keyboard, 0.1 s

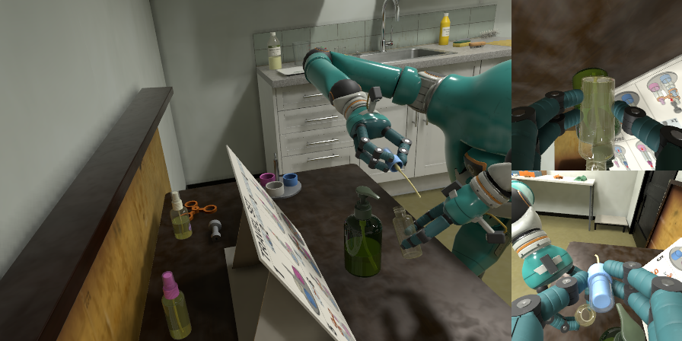R 226 279 638, 17 34 -93, -97 -12 -22, 13, tips 0 -15 144, 12 15 145, -12 17 146. L 255 430 602, -64 72 28, -57 -20 -79, 28, tips 0 24 145, 12 -21 146, -12 -21 146. Base. Camera 527, -4 39 92, 99 11 0

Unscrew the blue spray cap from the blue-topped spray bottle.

R> f3 s6 k2 l2 x13 L> a3 r1 s9 k1 q1 x15
